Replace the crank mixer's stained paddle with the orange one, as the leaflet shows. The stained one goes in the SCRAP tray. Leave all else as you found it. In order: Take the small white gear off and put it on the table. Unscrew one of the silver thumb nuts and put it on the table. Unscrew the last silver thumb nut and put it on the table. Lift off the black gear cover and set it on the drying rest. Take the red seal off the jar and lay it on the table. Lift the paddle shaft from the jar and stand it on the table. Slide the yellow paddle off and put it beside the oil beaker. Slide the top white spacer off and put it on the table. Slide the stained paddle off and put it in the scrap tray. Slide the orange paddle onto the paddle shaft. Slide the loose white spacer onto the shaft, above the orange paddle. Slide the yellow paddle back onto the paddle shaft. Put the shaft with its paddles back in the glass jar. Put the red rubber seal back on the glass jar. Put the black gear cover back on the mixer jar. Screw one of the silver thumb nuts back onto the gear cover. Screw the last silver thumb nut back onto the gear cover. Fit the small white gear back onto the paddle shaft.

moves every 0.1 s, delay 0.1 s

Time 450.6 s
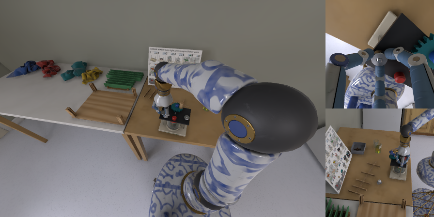C551 R501620341500600500597500474022t500480646i516509646m483510645e535532271

R500499498500528500500
R500499498500526500500
R500498498500517500500
hold
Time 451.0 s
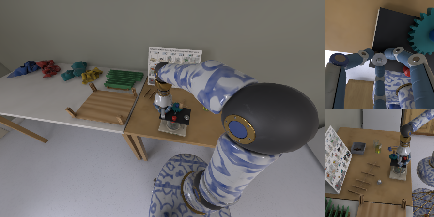C551 R501620341500600500582500443022t500480646i516509646m483510646e534531271

hold
Ri478495489m515484490
Rt500511495i484494492m512489493
Rt500504499i494499498m504496498
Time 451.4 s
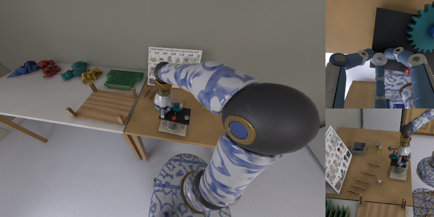C551 R501620341500600500581500442023t500480646i516508646m483510646e534531271

R500499498t500499500i501500500m500501500
Rt500499500i501501500m499501500
Rt500499500i501501500m498501500
Rt500499499i501502499m497501499
Rt500495499i505505499m495503500
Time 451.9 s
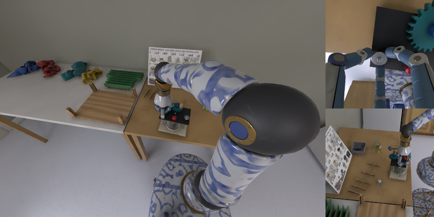C551 R501620341500600500581500442028t500477647i519509647m482512646e535531271

Rt500492500i508507500m494503501
Rt500493500i507505500m494502501
Rt500497501i503502501
R500498500t500503500i498499500m500499500
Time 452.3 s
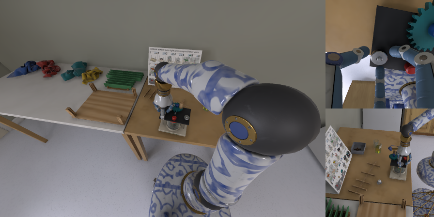C551 R501620340500600500582500442043t500470646i526515646m476514646e535531271

R500489500500499500500t500504499i495497499m505497499
R500479501500495500500t500502500i499499500m502499500
R499477505500482500500t500504499i495497499m505498499
R497482511499469500500t500510497i489493495m511494495
